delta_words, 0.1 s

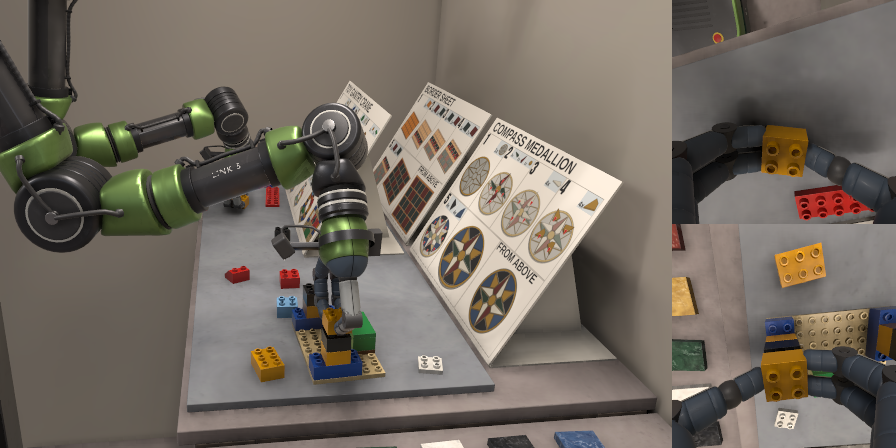R 14 412 747, -4 100 5, -23 -6 97, 25, tips 0 -20 127, 12 22 130, -12 22 130. L -201 478 1416, 0 100 0, 20 0 98, 25, tips 0 21 127, 12 -21 130, -12 -21 130. Base. Camera 495, 1 34 94, 100 -3 0

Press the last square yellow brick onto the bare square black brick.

R down 4 tipaway 0 close 15t500519489i500484492m500484492 L right 0 close 15t500482490i500516493m500517492 B500500500
